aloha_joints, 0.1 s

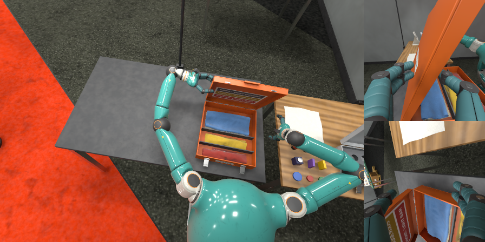R joints 123 87 -65 133 75 -86 -104, 526 -209 162, 64 -1 -77, -77 0 -64, 115, tips 0 -67 145, 12 66 147, -12 65 146. L joints 108 66 -39 50 -29 93 -160, 622 204 306, -6 -98 -17, -100 7 -6, 42, tips 0 31 145, 12 -29 147, -12 -29 146. Torso joints 317. Base. Camera -53 285 1124, 46 5 -89, 19 -98 5
[1.880, 1.160, -0.679, 0.880, -0.508, 1.615, -2.790, 0.34, 0.000, 0.031, 0.145, 0.012, -0.029, 0.147, -0.012, -0.029, 0.146, 2.155, 1.518, -1.137, 2.320, 1.309, -1.494, -1.809, 0.91, 0.000, -0.067, 0.145, 0.012, 0.066, 0.147, -0.012, 0.065, 0.146, 0.317, 0.000, 0.000, 0.000]

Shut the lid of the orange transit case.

[1.882, 1.178, -0.698, 0.907, -0.494, 1.614, -2.790, 0.33, 0.000, 0.030, 0.145, 0.012, -0.029, 0.147, -0.012, -0.029, 0.146, 2.157, 1.518, -1.136, 2.319, 1.311, -1.496, -1.811, 0.91, 0.000, -0.067, 0.145, 0.012, 0.065, 0.146, -0.012, 0.065, 0.146, 0.316, 0.000, 0.000, 0.000]
